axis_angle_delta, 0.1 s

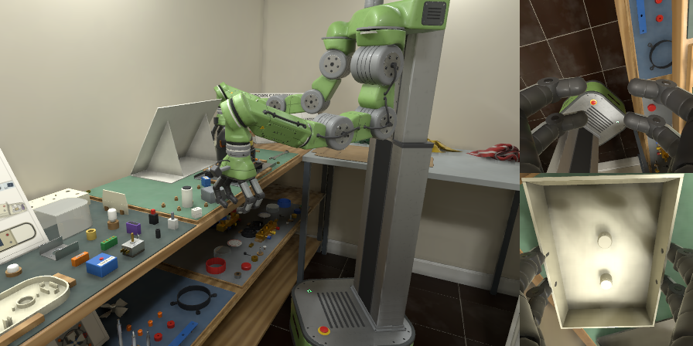R 535 -509 863, -1 0 -100, -62 79 0, 110, tips 19 -64 148, 18 62 147, -18 62 147, -18 -64 147. L 495 389 884, 1 -2 -100, 71 -71 2, 35, tips 18 26 131, 18 -25 131, -18 -26 131, -18 25 130. Base. Camera 525 1252 1248, -10 -95 -29, -100 9 2

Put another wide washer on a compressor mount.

right position: -1.0 0.3 1.0; rotation: -0.02 -0.04 1.00 3.9; gripper: 9.5; thumb: 0.0 2.3 0.2; index: 0.0 -3.6 0.1; middle: 0.0 -3.6 0.1; ring: 0.0 3.9 0.1
left position: 0.0 0.0 0.0; gripper: 3.6; thumb: 0.0 0.0 0.0; index: 0.0 0.0 0.0; middle: 0.0 0.0 0.0; ring: 0.0 0.0 0.1
base: 0.0 0.0 0.0
